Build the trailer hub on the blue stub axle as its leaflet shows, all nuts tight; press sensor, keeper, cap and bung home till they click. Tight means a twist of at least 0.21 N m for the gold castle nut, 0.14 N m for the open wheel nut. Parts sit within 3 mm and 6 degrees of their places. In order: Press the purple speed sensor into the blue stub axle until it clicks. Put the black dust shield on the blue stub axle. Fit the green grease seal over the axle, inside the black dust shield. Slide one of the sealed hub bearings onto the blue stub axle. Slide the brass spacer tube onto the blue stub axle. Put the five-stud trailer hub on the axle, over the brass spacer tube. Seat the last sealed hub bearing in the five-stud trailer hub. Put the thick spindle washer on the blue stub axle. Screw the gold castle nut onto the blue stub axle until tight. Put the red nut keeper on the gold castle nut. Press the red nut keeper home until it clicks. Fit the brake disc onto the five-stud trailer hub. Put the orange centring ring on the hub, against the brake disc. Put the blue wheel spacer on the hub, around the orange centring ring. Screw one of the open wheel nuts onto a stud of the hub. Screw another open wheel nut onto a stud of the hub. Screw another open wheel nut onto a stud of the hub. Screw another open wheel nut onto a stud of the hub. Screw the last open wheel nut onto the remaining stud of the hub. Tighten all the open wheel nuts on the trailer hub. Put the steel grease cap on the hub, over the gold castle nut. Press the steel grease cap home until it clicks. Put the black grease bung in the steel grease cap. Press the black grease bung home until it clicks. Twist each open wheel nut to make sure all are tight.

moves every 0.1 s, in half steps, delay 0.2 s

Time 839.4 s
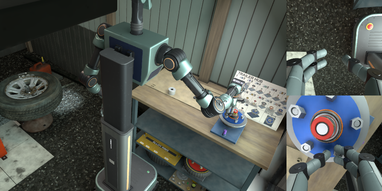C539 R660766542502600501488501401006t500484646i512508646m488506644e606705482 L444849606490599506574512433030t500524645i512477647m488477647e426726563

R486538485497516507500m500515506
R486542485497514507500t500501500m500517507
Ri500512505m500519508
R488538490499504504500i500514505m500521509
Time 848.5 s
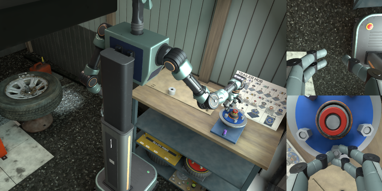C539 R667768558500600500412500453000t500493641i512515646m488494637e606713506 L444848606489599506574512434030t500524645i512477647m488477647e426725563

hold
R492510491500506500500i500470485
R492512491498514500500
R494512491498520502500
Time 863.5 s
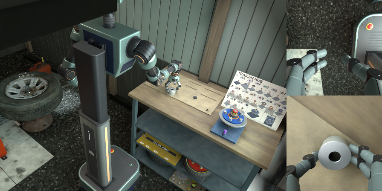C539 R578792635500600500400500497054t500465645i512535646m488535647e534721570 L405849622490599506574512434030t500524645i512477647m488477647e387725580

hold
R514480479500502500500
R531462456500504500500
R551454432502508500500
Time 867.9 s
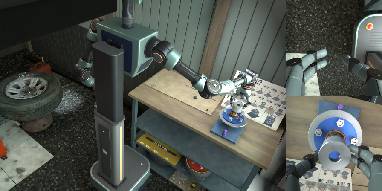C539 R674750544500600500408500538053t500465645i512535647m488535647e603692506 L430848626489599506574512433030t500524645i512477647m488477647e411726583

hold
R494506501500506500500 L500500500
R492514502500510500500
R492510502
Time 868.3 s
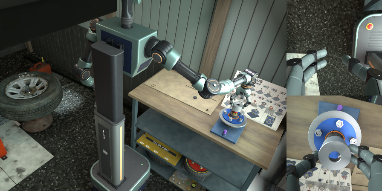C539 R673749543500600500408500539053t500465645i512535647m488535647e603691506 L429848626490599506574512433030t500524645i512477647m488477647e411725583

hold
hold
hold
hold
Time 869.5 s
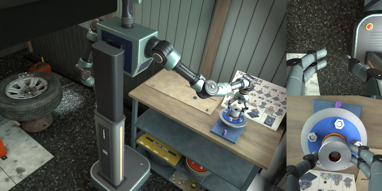C539 R673761544498600499410499543053t500465645i512535647m488535647e602697511 L430848626489599506574512433030t500524645i512477647m488477647e412726583

hold
hold
hold
R498498498t500514498i500489498m500489499
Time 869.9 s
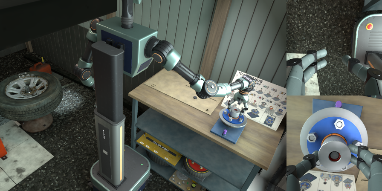C539 R673761544498600499410499543052t500465645i512534647m488534647e602697512 L430848626489599506574512433030t500524645i512477647m488477647e412726583

Rt500505499i500496499m500496499
Rt500499500i500501500m500501500
Rt500498500i500502500m500502500
Rt500498500i500503500m500503500
Rt500497500i500503500m500503500
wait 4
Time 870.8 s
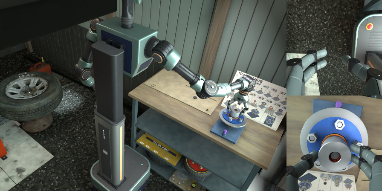C539 R673761544498600499410499543062t500460645i512539647m488539647e602697512 L430848626489599506574512433030t500524645i512477647m488477647e412726583

R496494501
R498484500500500498500
R498472498
R498468498502500498500
R496470499
R496482499
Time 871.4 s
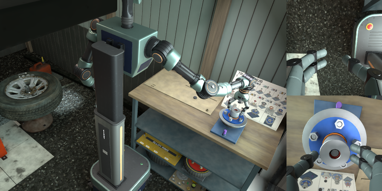C539 R673758544499600499410500543062t500460645i512539647m488539647e602696510 L430848626489599506574512433030t500524645i512477647m488477647e412726583

hold
hold
Rt500504500i500496500m500496500
Rt500512500i500488500m500488500
Rt500512500i500488500m500488500
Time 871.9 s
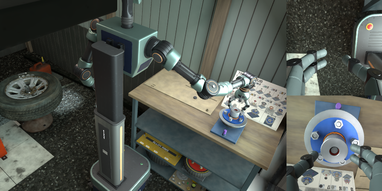C539 R673755544499600500410500543062t500460645i512539647m488539647e602694508 L430848626489599506574512433030t500524645i512477647m488477647e412726583

Rt500512500i500488500m500488500
Rt500502499i500498499m500498499
Rt500507498i500494498m500494498
Rt500502500i500498500m500498500
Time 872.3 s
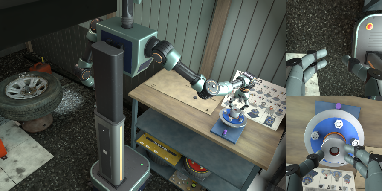C539 R673755544499600500410500543036t500473646i512526647m488526647e602694508 L430848626489599506574512433030t500524645i512477647m488477647e412726583

Rt500506499i500495499m500495499
Rt500510497i500492498m500492498
Rt500499500i500501500m500500501
Rt500503500i500497500m500497500
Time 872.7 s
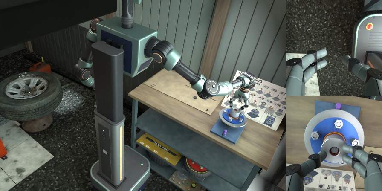C539 R673755544499600500410500543028t500478644i512522646m488523646e602694508 L430848626489599506574512433030t500524645i512477647m488477647e412726583

Rt500496503i500502502m500501502
Rt500503500i500498500m500497499
Rt500498501i500502501m500501500
Ri500500501m500501500
Ri500501501
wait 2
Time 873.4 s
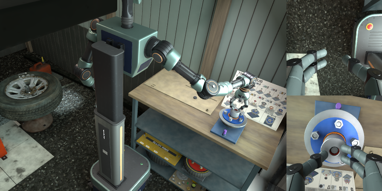C539 R673755544499600500410500543025t500478645i512521647m488521646e602694508 L430848626489599506574512433030t500524645i512477647m488477647e412726583

hold
R498496500
hold
R498496500
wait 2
R496514501
R496530501
R498536500
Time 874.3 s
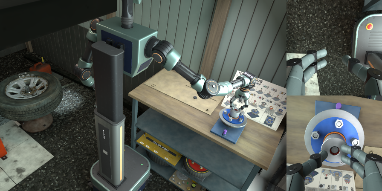C539 R673755544500600500410500543025t500478645i512521647m488521646e602694508 L430848626489599506574512433030t500524645i512477647m488477647e412726583

R498546498
R498548498
R500548498t500507499i500496500m500497500
Rt500513496i500492498m500493498
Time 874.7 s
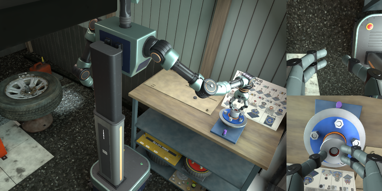C539 R673757544502600500410502543026t500477645i512520645m488520645e602696510 L429849626490599506574511433030t500524645i512477647m488477647e412725583

Rt500517495i500490498m500490498
R500546498t500516495m500491498
R496530501t500506499i500500501m500501501
R494512501t500488502i500514503m500518503
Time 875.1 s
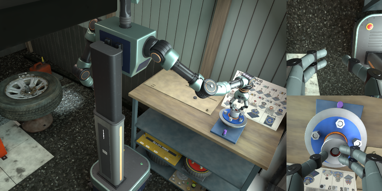C539 R674757544502600499410503543018t500480643i512517644m488514644e602696510 L429849626490599506574512433030t500524645i512477647m488477647e412726583

R496498501t500475503i500524503m500529503
R496486499t500472503i500527503m500530503
R494486499t500478501i500524501m500526501 L498498500
Rt500493500i500512500m500514500
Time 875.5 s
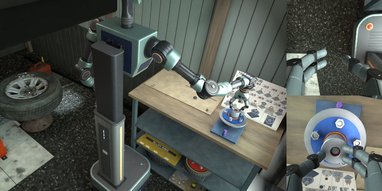C539 R674757544500600499410500543043t500468645i512528646m488527645e602695509 L430849626489599506574512433030t500524645i512477647m488477647e412726583

Rt500500501i500502500m500502500
Rt500503500i500497500m500496500
Rt500502500
hold
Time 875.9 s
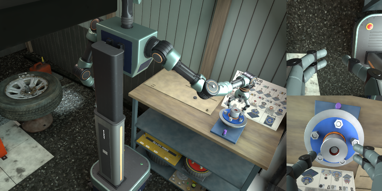C539 R673755544500600500410500543071t500457646i512544646m488545646e602695508 L430848626489599506574512433030t500524645i512477647m488477647e411726583

hold
hold
hold
R498516500
R500532500
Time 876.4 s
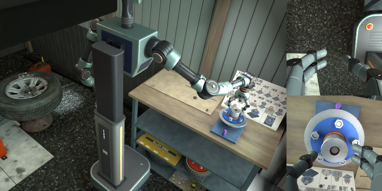C539 R673755544499600500410500543066t500458645i512542646m488541646e602695508 L430848626489599506574512433030t500524645i512477647m488477647e411725583

R498526500
hold
hold
hold
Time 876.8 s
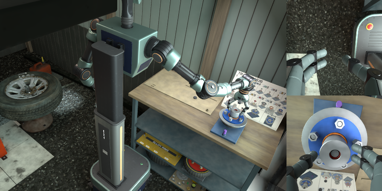C539 R673760544499600500410500543066t500458645i512542646m488541646e602696510 L430848626489599506574512433030t500524645i512477647m488477647e411726583

Rt500508500i500492500m500491500
Rt500512500i500488500m500488500
Rt500512500i500488500m500488500
Rt500502500i500499500m500498500
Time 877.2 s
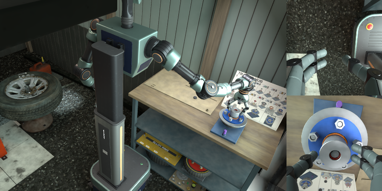C539 R673760544499600500410500543063t500459645i512540646m488540646e602697510 L430848626489599506574512433030t500524645i512477647m488477647e412726583

Rt500508498i500495499m500494499
Rt500515496i500490498m500489498
Rt500517496i500488498m500487498
Rt500518496i500486498m500485497
Rt500517496
hold
hold
R498494500
R498490500
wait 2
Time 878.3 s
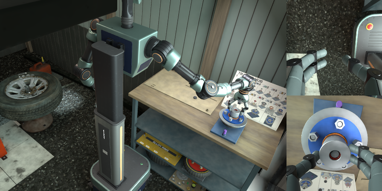C539 R673760544499600500410500543053t500465645i512535647m488536647e602696510 L430848626489599506574512433030t500524645i512477647m488477647e412726583

hold
R498492498500520498500
R498492498500540498500
R498494498500556500500
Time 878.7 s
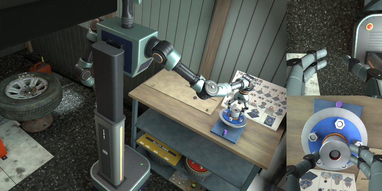C539 R673760544499600499410500544053t500465645i512535647m488536647e602696510 L430848626489599506574512433030t500524645i512477647m488477647e411726583

R498496498500562500500
R498496498500558500500
R496496499500544498500
R498496498500526498500
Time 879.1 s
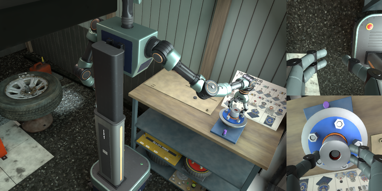C539 R673760544499600500434500575053t500465645i512535647m488536647e602696510 L430848626489599506574512433030t500524645i512477647m488477647e411725583

R498496498500510500500
hold
hold
R498496500500502500500
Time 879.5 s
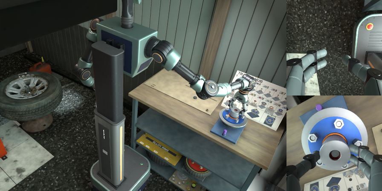C539 R673760544499600500447500585053t500465645i512535647m488536647e602696510 L430848626489599506574512433030t500524645i512477647m488477647e412726583

R498496498500504500500
R498496498500506498500
R498496498500506498500
hold
hold
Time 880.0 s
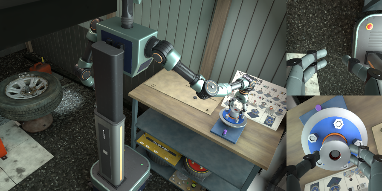C539 R673760544499600500448500585053t500465645i512535647m488536647e602696510 L430848626489599506574512433030t500524645i512477647m488477647e412726583

R498496498500504500500
hold
R498496500500506500500
hold
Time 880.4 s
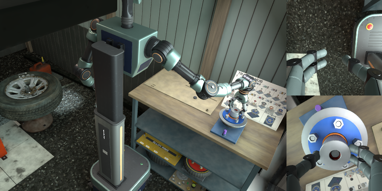C539 R673760544499600500449500586053t500465645i512535647m488536647e602696509 L430848626489599506574512433030t500524645i512477647m488477647e412726583

hold
hold
Rt500513497i500490498m500489498
Rt500504500i500496500m500496500
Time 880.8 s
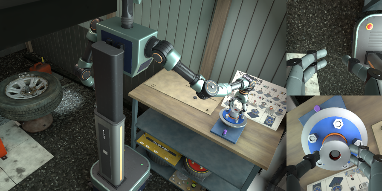C539 R673760544499600500451499587053t500465645i512535647m488536647e602696510 L430848626489599506574512433030t500524645i512477647m488477647e412726583

Rt500499500i500501500m500501500
Rt500498500i500502500m500502500
R498498498t500497500i500503500m500503500
Rt500496500i500504500m500504500
Rt500495500i500504500m500504500
Rt500497500m500502500
Ri500501500
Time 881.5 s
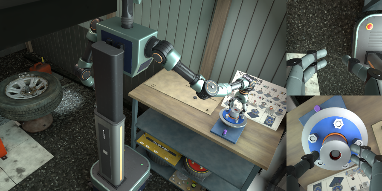C539 R673760544499600500451499587062t500460646i512540647m488540647e602696510 L430848626489599506574512433030t500524645i512477647m488477647e412726583

hold
R496494501
R496476501
R498458500500500502500
R498464498
hold
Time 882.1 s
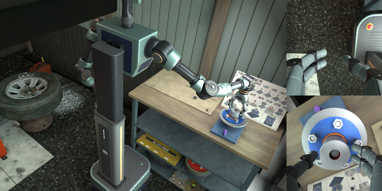C539 R673759544499600500452500587066t500458646i512541647m488541647e602696509 L430848626489599506574512433030t500524645i512477647m488477647e412726583

hold
hold
R492470510t500508500i500492500m500492500
R484450522t500512500i500488500m500488500
